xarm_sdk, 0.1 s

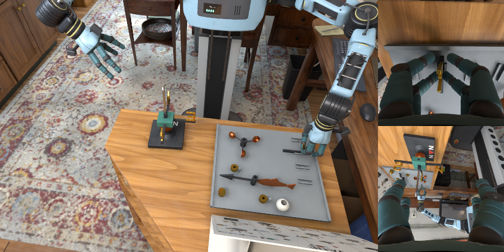R 428 -332 1068, -14 63 -76, -98 -21 0, 112, tips 19 -66 131, 19 66 131, -19 66 131, -19 -66 131. L 507 361 813, 0 -1 -100, 100 0 0, 18, tips 18 17 131, 19 -17 131, -19 -9 131, -19 9 131. Base. Camera 1128 5 1584, -65 -8 -75, -14 99 1
right.set_servo_cartesian([428.4, -332.5, 1068.3, -179.9, 40.1, -77.8])
right.set_gripper_position(850)
right.move_thumb(18.6, -65.9, 131.1)
right.move_index(18.6, 65.7, 131.2)
right.move_middle(-18.6, 65.8, 131.2)
right.move_ring(-18.6, -65.8, 131.2)
left.set_servo_cartesian([506.7, 361.2, 812.9, -179.9, 0.3, 90.2])
left.set_gripper_position(138)
left.move_thumb(18.5, 17.1, 130.9)
left.move_index(18.6, -17.2, 131.1)
left.move_middle(-18.6, -8.7, 130.5)
left.move_ring(-18.6, 9.0, 130.7)
base.move(0.0, 0.0, 0.0)

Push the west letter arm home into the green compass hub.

right.set_servo_cartesian([428.4, -332.4, 1068.3, -179.9, 40.1, -77.8])
right.move_middle(-18.6, 65.7, 131.2)
right.move_ring(-18.6, -65.7, 131.2)
left.set_servo_cartesian([506.5, 361.1, 813.0, -179.9, 0.3, 90.2])
left.set_gripper_position(135)
left.move_thumb(18.5, 17.4, 131.3)
left.move_index(18.6, -16.7, 131.4)
left.move_middle(-18.6, 4.8, 124.5)
left.move_ring(-18.6, -3.9, 124.7)
base.move(0.0, -0.2, 0.0)
